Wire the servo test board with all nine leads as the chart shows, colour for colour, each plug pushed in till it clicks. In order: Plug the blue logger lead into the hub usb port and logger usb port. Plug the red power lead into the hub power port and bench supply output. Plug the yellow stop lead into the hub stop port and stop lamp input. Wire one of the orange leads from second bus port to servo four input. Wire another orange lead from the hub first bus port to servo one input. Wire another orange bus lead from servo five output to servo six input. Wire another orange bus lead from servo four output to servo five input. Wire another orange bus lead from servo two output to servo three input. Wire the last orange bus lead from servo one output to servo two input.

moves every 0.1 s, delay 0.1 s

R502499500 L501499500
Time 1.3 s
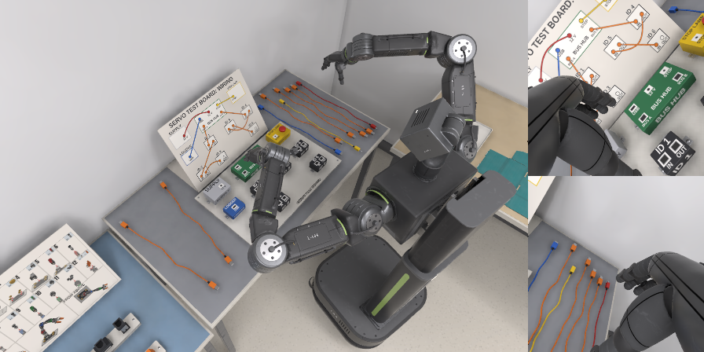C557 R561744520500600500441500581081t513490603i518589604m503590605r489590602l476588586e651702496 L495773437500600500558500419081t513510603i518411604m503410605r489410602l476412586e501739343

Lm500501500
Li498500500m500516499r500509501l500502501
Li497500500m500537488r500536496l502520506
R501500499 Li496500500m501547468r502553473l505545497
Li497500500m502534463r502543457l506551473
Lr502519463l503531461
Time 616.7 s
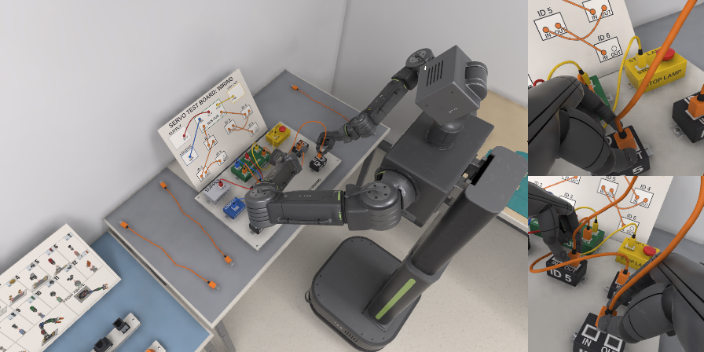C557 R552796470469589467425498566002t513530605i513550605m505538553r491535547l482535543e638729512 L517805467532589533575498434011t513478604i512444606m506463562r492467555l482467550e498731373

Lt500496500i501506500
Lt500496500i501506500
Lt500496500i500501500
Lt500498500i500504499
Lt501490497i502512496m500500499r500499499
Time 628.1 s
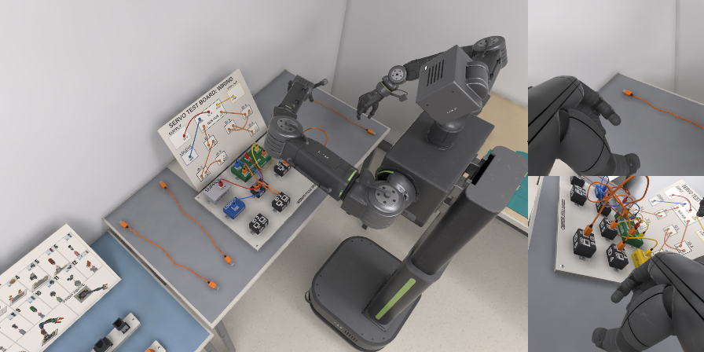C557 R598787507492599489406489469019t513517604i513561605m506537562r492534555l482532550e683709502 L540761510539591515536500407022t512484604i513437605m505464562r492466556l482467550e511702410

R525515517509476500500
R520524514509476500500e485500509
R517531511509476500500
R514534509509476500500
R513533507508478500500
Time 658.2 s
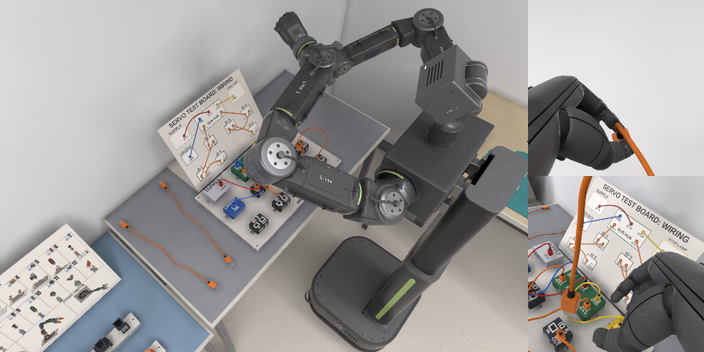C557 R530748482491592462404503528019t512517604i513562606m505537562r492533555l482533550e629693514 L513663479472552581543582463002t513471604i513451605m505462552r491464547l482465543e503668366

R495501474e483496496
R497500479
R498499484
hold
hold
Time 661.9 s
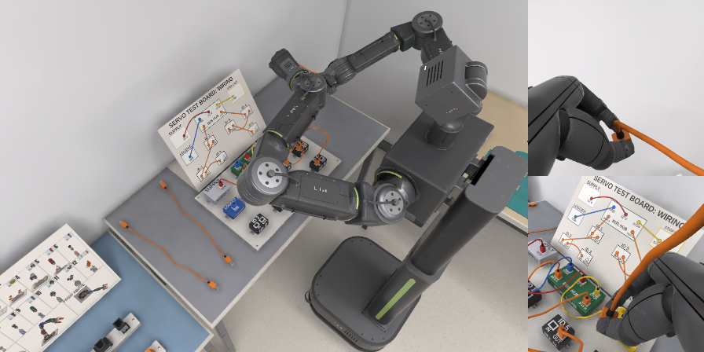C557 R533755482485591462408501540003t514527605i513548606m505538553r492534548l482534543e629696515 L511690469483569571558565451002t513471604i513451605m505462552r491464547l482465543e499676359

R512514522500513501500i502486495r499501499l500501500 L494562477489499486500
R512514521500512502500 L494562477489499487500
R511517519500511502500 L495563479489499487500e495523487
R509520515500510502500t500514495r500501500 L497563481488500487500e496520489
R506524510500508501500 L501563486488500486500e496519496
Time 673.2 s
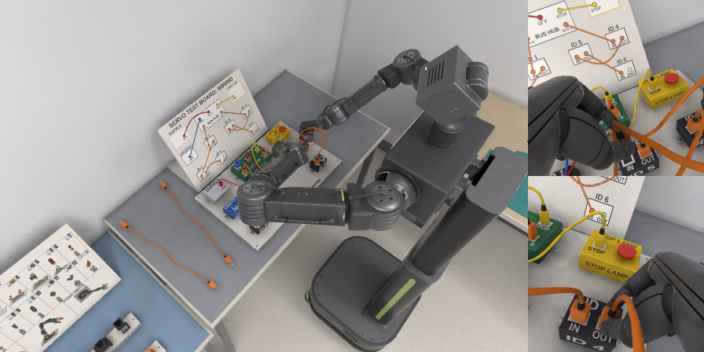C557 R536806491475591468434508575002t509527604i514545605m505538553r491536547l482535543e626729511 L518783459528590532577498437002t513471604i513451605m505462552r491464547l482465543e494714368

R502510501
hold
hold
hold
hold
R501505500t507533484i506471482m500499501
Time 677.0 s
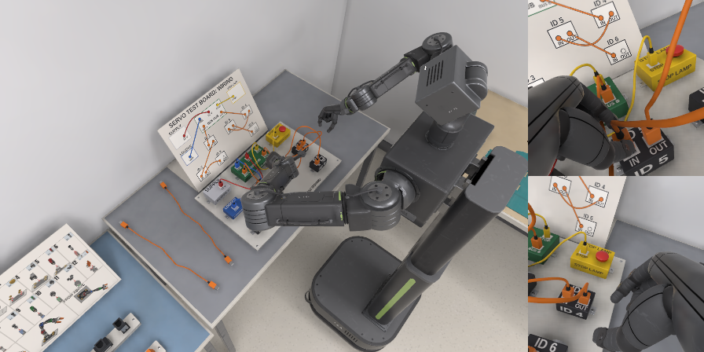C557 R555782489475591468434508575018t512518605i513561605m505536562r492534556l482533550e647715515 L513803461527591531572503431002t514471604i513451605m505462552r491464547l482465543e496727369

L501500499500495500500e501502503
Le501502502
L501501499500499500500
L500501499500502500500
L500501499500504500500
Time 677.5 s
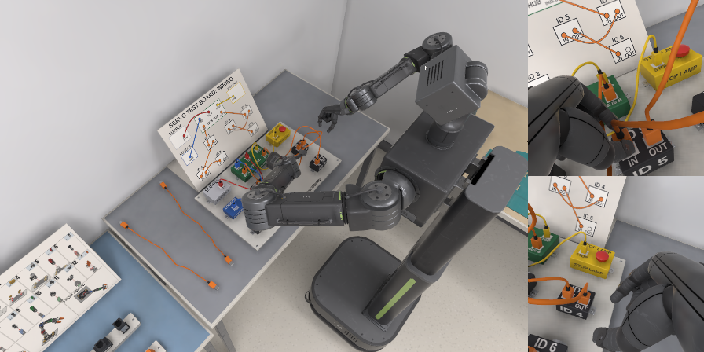C557 R555782489475591468434508575018t512518605i513561605m505536562r492534556l482533550e647715515 L513803461525591533575503434002t514471604i513451605m505462552r491464547l482465543e496727370

L500500499500505500500
L500500499500505500500
L500501499
L501501499500500500500
L501502499500498500500
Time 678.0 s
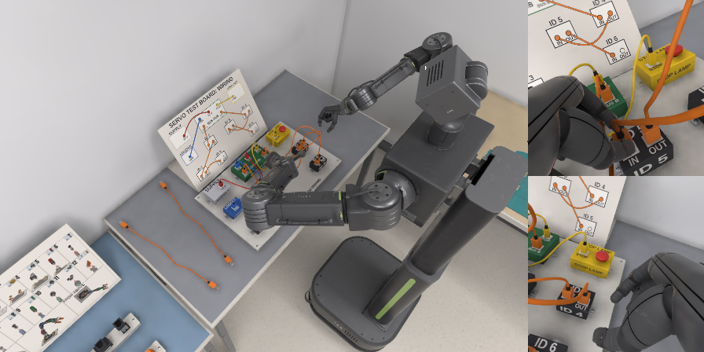C557 R555782489475591468434508575018t512518605i513561605m505536562r492534556l482533550e647715515 L513803461527591531571503430002t514471604i513451605m505462552r491464547l482465543e496727369

L501503499500497500500
hold
L500503499
L500503499500499500500
hold
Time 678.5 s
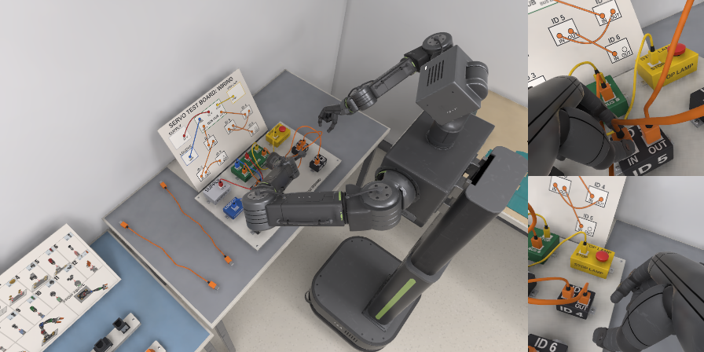C557 R555782489475591468434508575018t512518605i513561605m505536562r492534556l482533550e647715515 L513804461526591532573503432002t514471604i513451605m505462552r491464547l482465543e496728369

hold
L501502499t500483494i503517493m500500501
Lt502473488i506526487
Lt503468482i507531481
Lt503468482i507532481
L501503499t503468482
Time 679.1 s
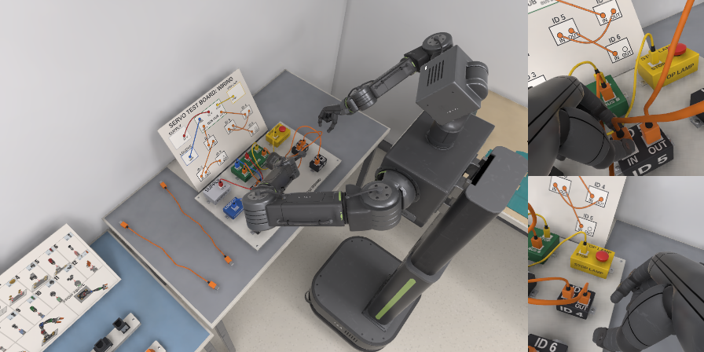C557 R555782489475591468434508575018t512518605i513561605m505536562r492534556l482533550e647715515 L513804461526591532573503432001t514470604i513451605m505462553r491464547l482465543e497728369

L501504499
L501506499
L500508498
L500509498
L500510498
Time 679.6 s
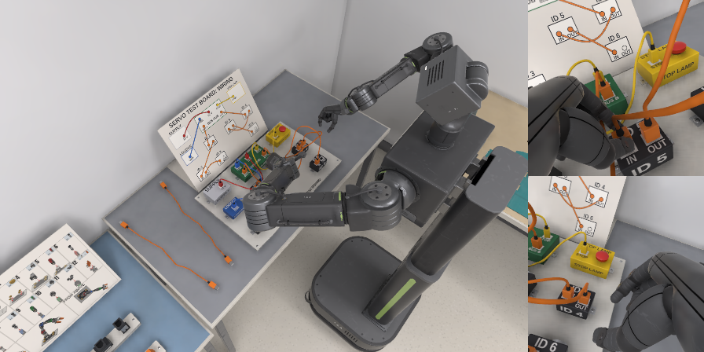C557 R555782489475591468434508575018t512518605i513561605m505536562r492534556l482533550e647715515 L513805462526591532573503432000t515469604i513450605m505462553r491464547l482465543e497729370

L500510498
L500510498
L501508499
R500499499 Le501502504
hold
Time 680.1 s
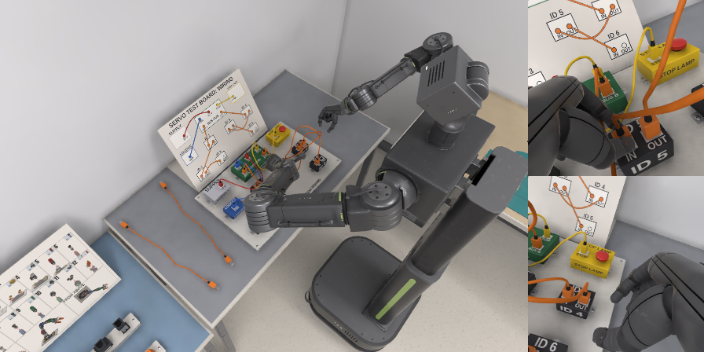C557 R555782489475591468434508575018t512518605i513561605m505536562r492534556l482533550e647715515 L513807461526591533573503432000t516469604i513451605m505462553r491464547l482465543e497730369

hold
hold
hold
R500492500t500498500i500502500 L500505499t501472485i506530483
R500481500 L500503499t499487494i503515493m500501503r500500501l500500502
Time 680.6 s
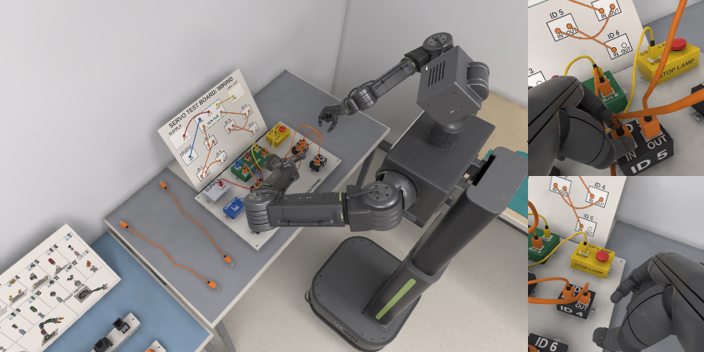C557 R555781488475591468434508575018t512518605i513561605m505536562r492534556l482533550e647715515 L513807461526591533573503432000t516469604i513451605m505462553r491464547l482465543e497729370

R501464501 L500502499t498506500i500495499m500501508r500502506l501502504
R501450500 L500499499t497513501i499488500m500501505r500502507l500501504
R496443498500498500500e504473501 L500495497t496514501i497487501m500500505
R488444493501495501500e494473502 L498489495i498489501m500500503r500501502l500500501e499496499
R473455486501490501500e475477503 L495482491t499503500r500500502l500500501e495487491
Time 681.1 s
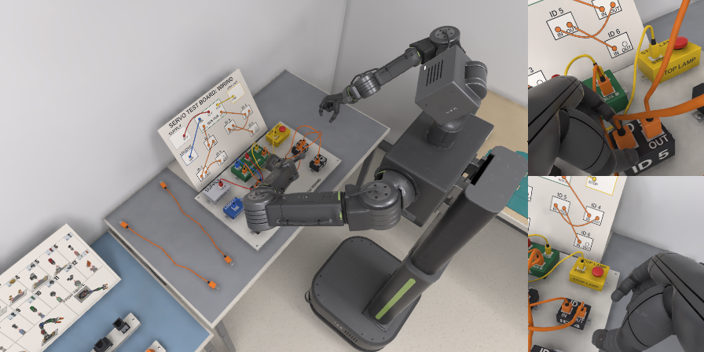C557 R555765489475591468434508574021t512516605i513563605m505536562r492534556l482533550e650709515 L513806461526591532573503432018t513482604i513439605m505464561r491466554l481466547e497729370

R458468480501486502500e458483502 L491476488i499497500e493481486
R445480474500482502500 L486465485500501500500m500500501l501500501e491471481
R437486471500480503500 L484456483500503501500l501500501e491463477
R434489469500479503500 L487451483500507502500i500500499e492457477
R434490468501479504500 L491449485500512504500t501498500i501502499l500501501e494454479
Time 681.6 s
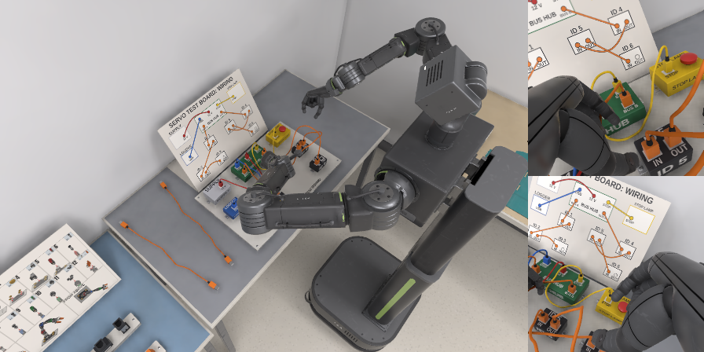C557 R536754481480591464419506558021t512516605i513563605m505536562r492534556l482533550e634702516 L508794456526591532572503431021t512483604i512435606m505464563r491466556l482467549e494721364

R434491468501479504500 L495451489500517506500t501491499i502510499m500500498r500500498e496454485
R434491468501479504500 L498454492500521507500t501484496i502518497m500500497l500500498
R437491470501480504500 L499455493499523508500t499505501i500500501m499500500r501500500l500500501e502453494
R444493473501483504500 L500457494499524508500t499509501m500500501r500500501e503454494
R458495480500487503500 L500457495499524508500e506452498
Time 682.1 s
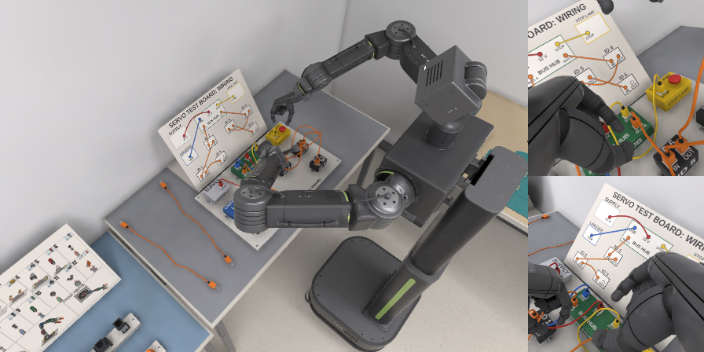C557 R510751468489591460405502532021t512516605i513563605m505536562r492534556l482533550e608700510 L506775452525594525552509415009t513476604i513445605m505464561r492466555l482467549e493702357

R473496487500492503500 L501457496499524508500e509447503
R486498493500496502500 L502462497499522508500e513443511
R495499497500498502500 L502466497500519507500e516444515
L501470498500516506500e514457510
R501500500 L500470498500516506500e504489492
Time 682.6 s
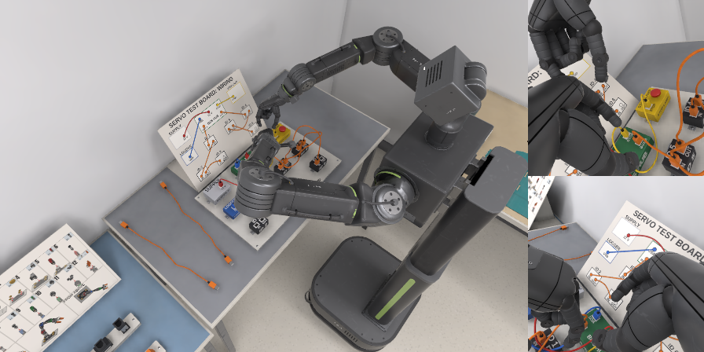C557 R500750464491591459403500523021t512516605i513563605m505536562r492534556l482533550e597701504 L505760450521596517523512403019t512483604i513439606m506464562r491466556l482467550e496683357

L500467496500519507500e496518475
L501469488499522508500e492535465
L499473479500524508500e495534464
L498482470500525508500
L497490464500525508500
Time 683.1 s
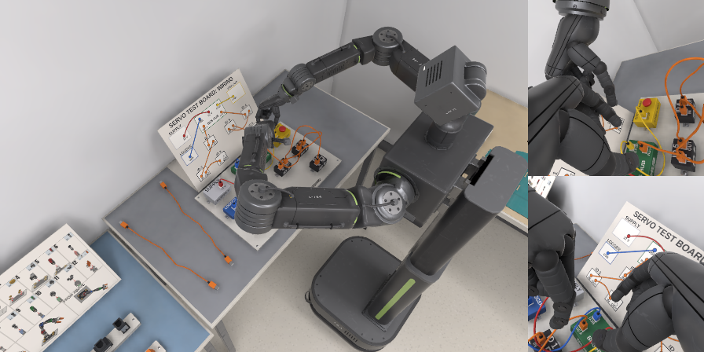C557 R500750464490591459403500523021t512516605i513563605m505536562r492534556l482533550e597702504 L504749446515598512495513401019t512483604i513439606m506464562r491466556l482467550e496685348

L496496461499525508500
L495499459499525508500
L495500458499525508500
L495500457499524508500
L495500457499524509500e508508477
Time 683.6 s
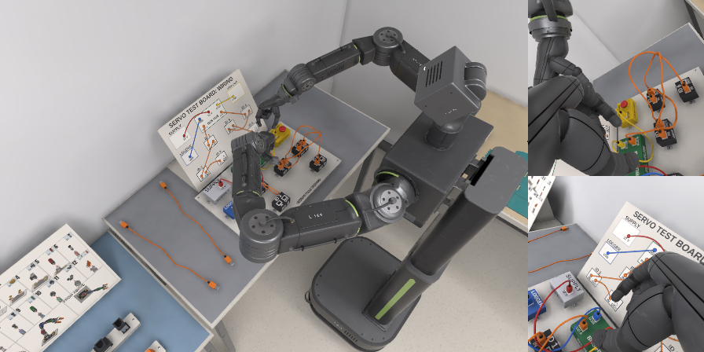C557 R500750464490591459403500523021t512516605i513563605m505536562r492534556l482533550e597702504 L502747430507599508461510409019t512483604i513439606m506464562r491466556l482467550e498694335

L495501457498524509500
L496503459498524509500
L496506462498523508500
L497507469498519506500
L498507477499514505500
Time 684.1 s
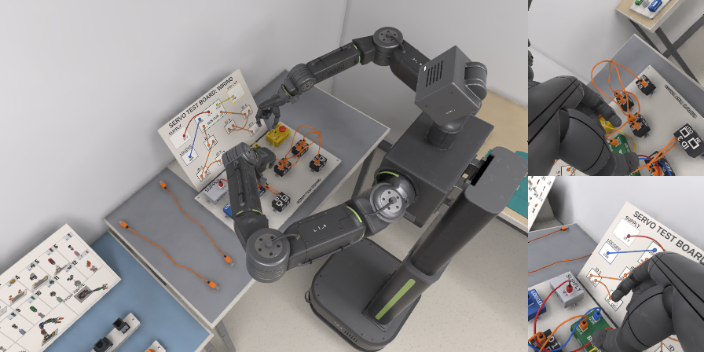C557 R500750464490591459403500523021t512516605i513563605m505536562r492534556l482533550e597702504 L499748414497600507432504426019t512483604i513439606m506464562r491466556l482467550e502697325

L499505486499508503500
L500503493499504502500
hold
hold
hold
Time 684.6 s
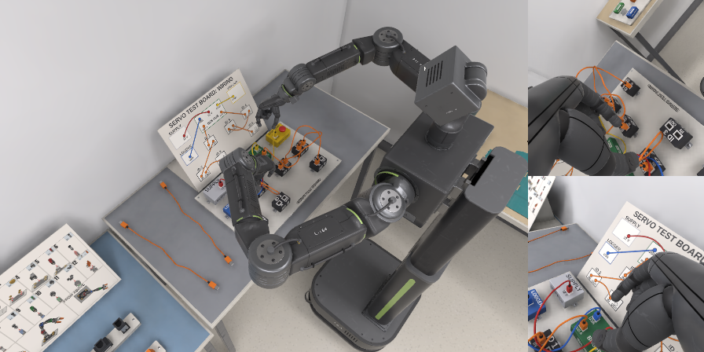C557 R500750464490591459403500523021t512516605i513563605m505536562r492534556l482533550e597702504 L498750409495600507426501433019t512483604i513439606m506464562r491466556l482467550e503699322

hold
hold
R503499501 L502499500
L502499501
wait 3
L502499500
B500504500
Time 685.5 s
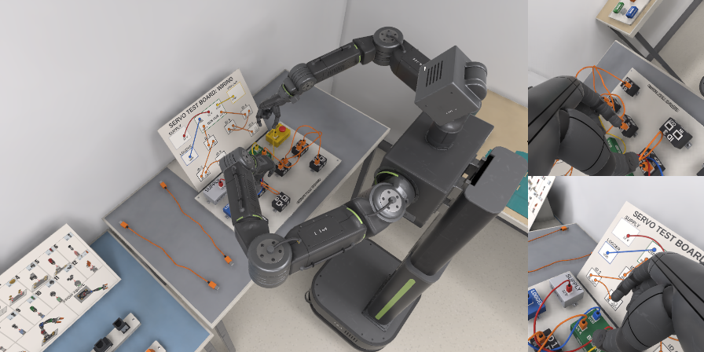C557 R500750464490591459403500523021t512516605i513563605m505536562r492534556l482533550e598702504 L498750409495600507426500433019t512483604i513439606m506464562r491466556l482467550e503699322

B500513500
B500526499
B500537499
B499546499
B499553499
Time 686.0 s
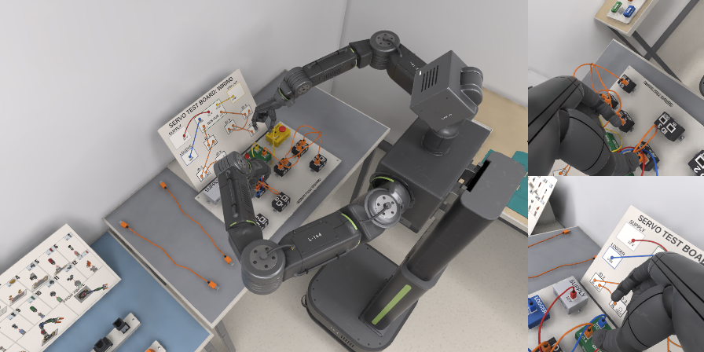C557 R495750458490590459403499523021t512516605i513563605m505536562r492534556l482533550e591702497 L493749403494600506425500433019t512483604i513439606m506464562r491466556l482467550e496699315

B499556498
B500556498
B500553499
B500547499
B499539499
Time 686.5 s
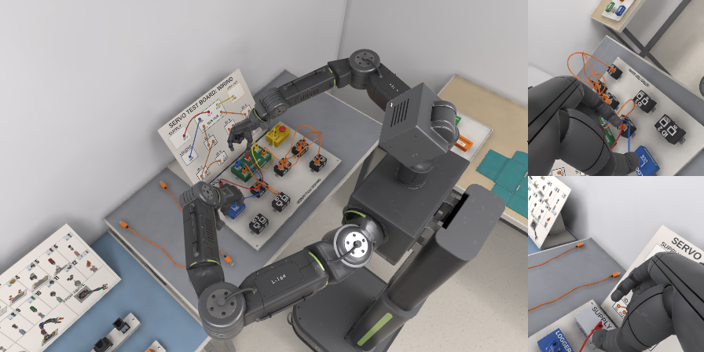C557 R475750436490591459403500523021t512516605i513563605m505536562r492534556l482533550e573702475 L473750381495600507425501434019t512483604i513439606m506464562r491466556l482467550e477699294

B499528500
B500516500
hold
hold
hold
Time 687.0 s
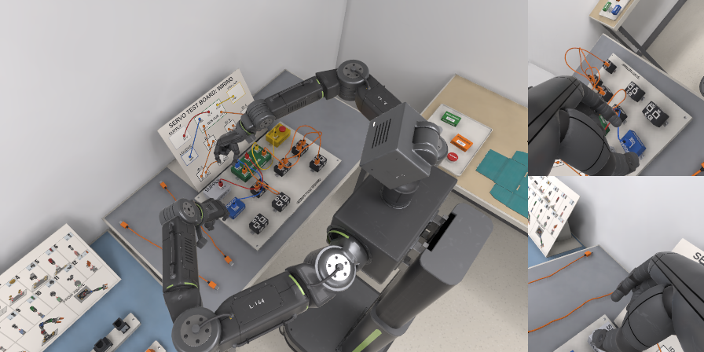C557 R467750426490591459403500523021t512516605i513563605m505536562r492534556l482533550e566702466 L465750371495600507425501434019t512483604i513439606m506464562r491466556l482467550e469698285

hold
hold
hold
hold
hold
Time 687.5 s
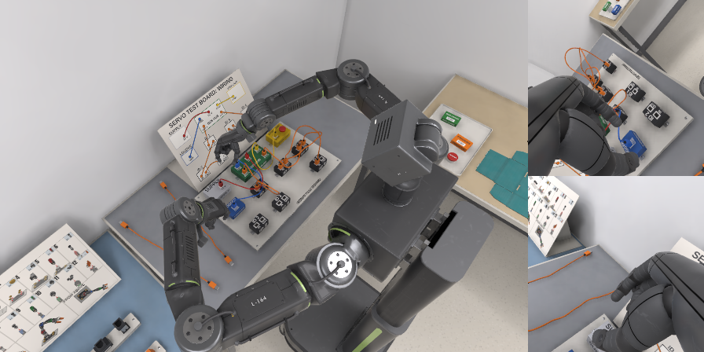C557 R467750426490591459403500523021t512516605i513563605m505536562r492534556l482533550e565702466 L465750371495600507425501434019t512483604i513439606m506464562r491466556l482467550e469699285

hold
hold
hold
R501499498 L501508499
R500499497 L502518499
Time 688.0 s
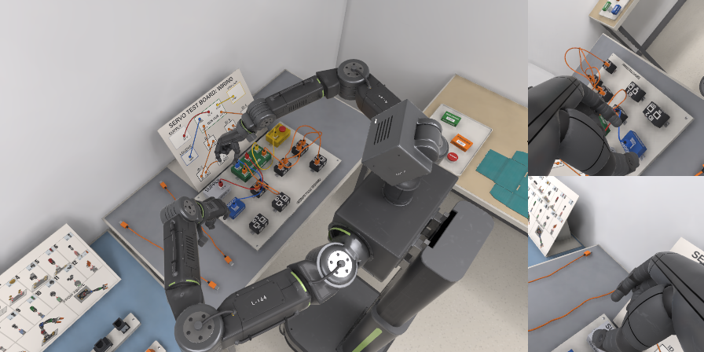C557 R467750427490591459403500523021t512516605i513563605m505536562r492534556l482533550e565702466 L465750372495600507425500434019t512483604i513439606m506464562r491466556l482467550e469699285

R500499497500499500500 L502535499
R500499497 L502550499
L502562498
R501500498 L502569497e493515514
L502571497e492515517
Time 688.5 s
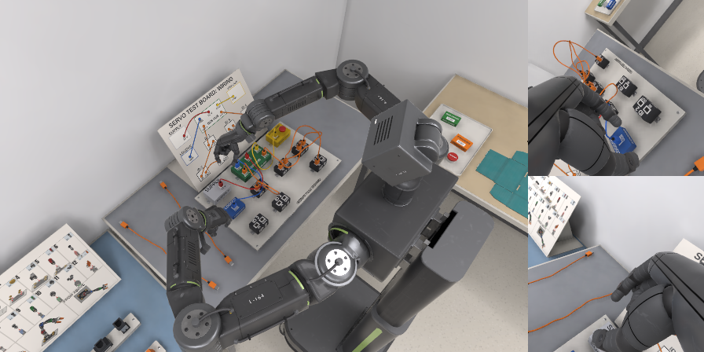C557 R467750426490591459403500523021t512516605i513563605m505536562r492534556l482533550e565702465 L465764371495600506425501434019t512483604i513439606m506464562r491466556l482467550e468702286

L502572497
L502572498
R502499500 L502569498
L502559499
L502546499
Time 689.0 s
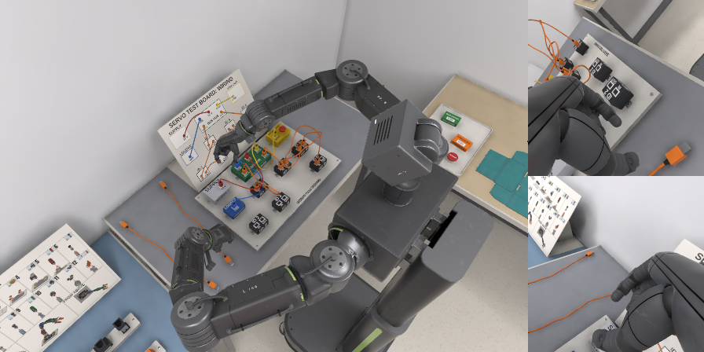C557 R467750425490591459403500523021t512516605i513563605m505536562r492534556l482533550e564702465 L465793371495600506425501434019t512483604i513439606m506464562r491466556l482467550e465710294

L502528500e497511512
L502514500
L501504500500499501500
L501501500
hold
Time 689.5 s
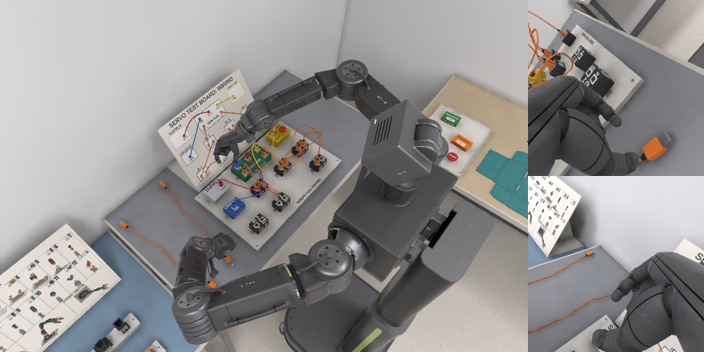C557 R467750425490591459403500523021t512516605i513563605m505536562r492534556l482533550e565702465 L465806370495600507425501434019t512483604i513439606m506464562r491466556l482467550e463715298

hold
hold
L502504500t500498500i500503499
L502510500t501492499i501510498m500500499r500500499l501500499
L502519499t500497500i500503500m499500500r501500500
L501526499500500501500t500501501i499498501m500500501r501500500
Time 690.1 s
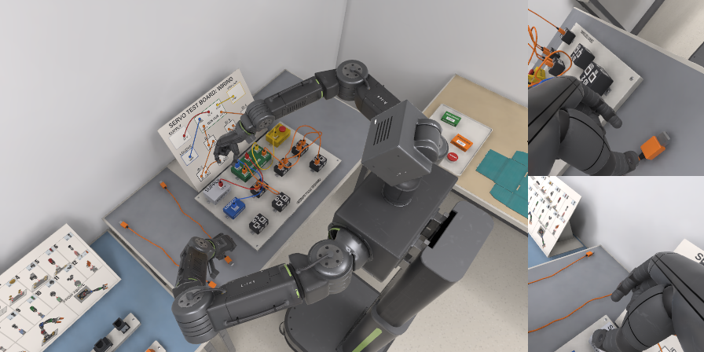C557 R467750425490591459403500523021t512516605i513563605m505536562r492534556l482533550e564702465 L465807370494600507425500433015t513480604i513443605m506464562r491466555l482467550e463716299

L501528499t500503501i499495501m500500501r500500501
L501526500r499500500
L502520500
L502514500
L502507500
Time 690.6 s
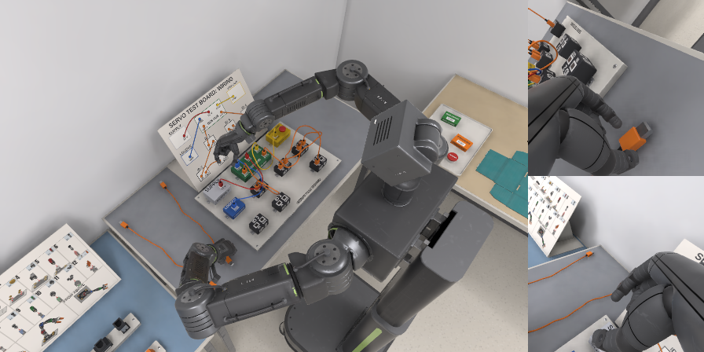C557 R467750425490591459403500523021t512516605i513563605m505536562r492534556l482533550e564702465 L465817370494600506425500433017t513481605i513440606m505464562r491466555l482467550e464722302

hold
L501500500
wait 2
Lt500493500i500506500
hold
Lt500494500i501506500
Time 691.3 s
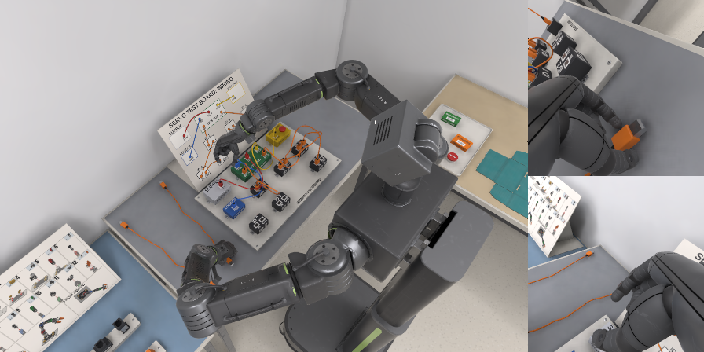C557 R467750425490591459403500523021t512516605i513563605m505536562r492534556l482533550e564702465 L465819370494600507425500433015t513480605i512441606m505464562r491466555l482467550e464724303

Lt500495500i501507500
Lt500495500i501506500
Lt500496499i500504499
Lt501489496i502511496m500500498r500500499l500500499
Lt502482493i503518493m500500497r500500497l500500498
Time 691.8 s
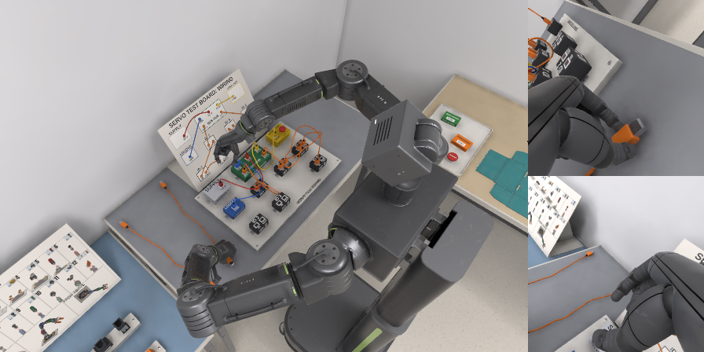C557 R467750425490591459403500523021t512516605i513563605m505536562r492534556l482533550e564702465 L465819370494600507425500433006t513474605i513447606m505464562r491466555l482467550e464724303

Lt502480492i503519492
Lt502480492i503520491m500500497l501500498
Lr500500498l501499498
Li504520492m500500497r500500498
Lr500500498l500500498
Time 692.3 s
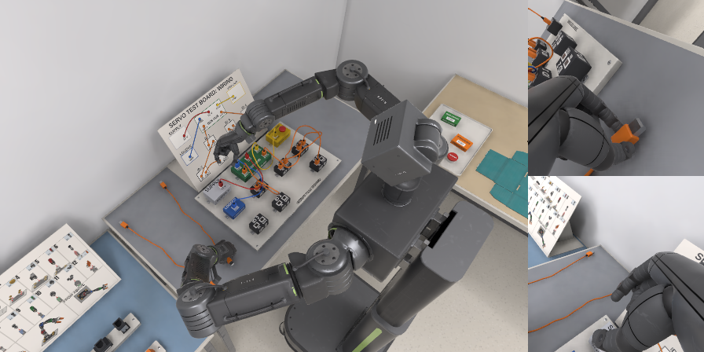C557 R467750425490591459403500523021t512516605i513563605m505536562r492534556l482533550e564702465 L465819370494600507425500433004t513473604i513449605m505463558r491466552l482467547e464724303

hold
L501498500m500500497r500500498l500500498
L501491500
L500481500e498489498
L500464501501500499500m500499498r500499498l500499499e499478489
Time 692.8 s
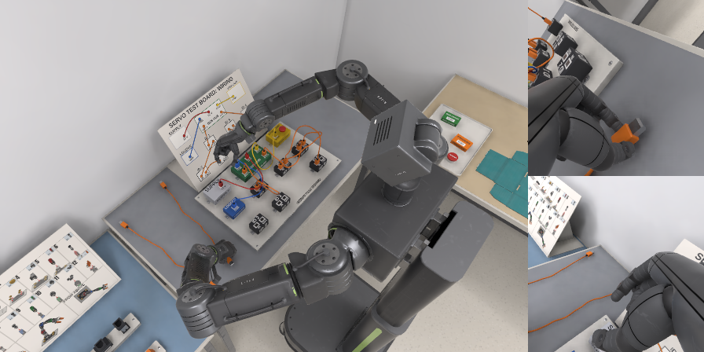C557 R467750425490591459403500523021t512516605i513563605m505536562r492534556l482533550e564702465 L465818370494600507426500433004t513472604i513449606m506463554r492466549l482467544e464723303

L499449502502500499500e500473484
L499437503503500498500e502471480
L498431505503500498500
L498428507505500496500
L498428510507500495500
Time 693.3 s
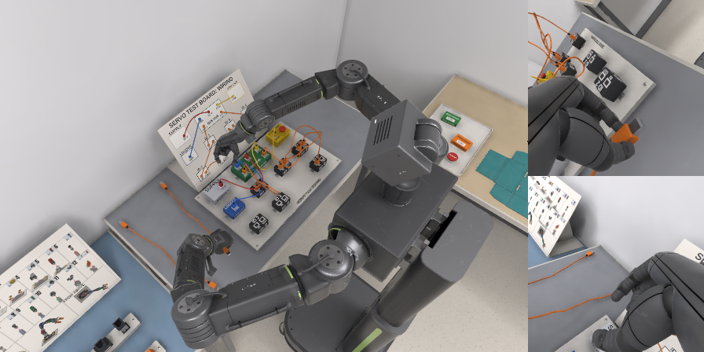C557 R467750425490591459403500523021t512516605i513563605m505536562r492534556l482533550e564702465 L464796371495599510426503433004t513472604i513449606m506462553r492466548l482466543e464713296

L497427512508500494500
L497428514509500494500e504485488
L497427515510499494500e505484493
L496427515510499494500
L497428515510499493500
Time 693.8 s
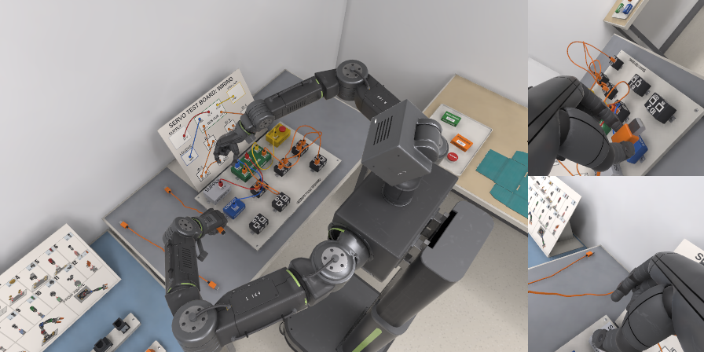C557 R467750425490591459403500523021t512516605i513563605m505536562r492534556l482533550e564702465 L463768377502598522427516434004t513472604i513449606m506462553r492466548l482466543e467706288

L497429514510499493500
R500500498 L498433512510499494500
R498503496 L498438510509500495500
R491509487 L500446506508500495500e501489500
R483516478 L501453503507500496500
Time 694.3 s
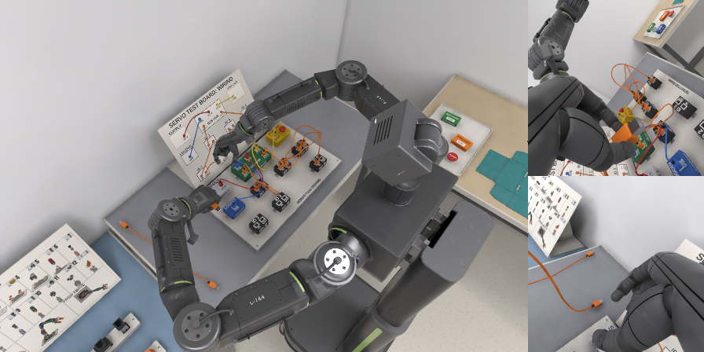C557 R466750425490591459403500523021t512516605i513563605m505536562r492534556l482533550e564702465 L461741382510594534430530436004t513472604i513449606m506462553r492466548l482466543e468702287

R475523469 L502459500506500496500
R471526464 L502461498505500497500
R475524468e468513471 L502462498505499497500
R481517476e477509477 L503460498505499497500
R490509486 L504455498506499496500
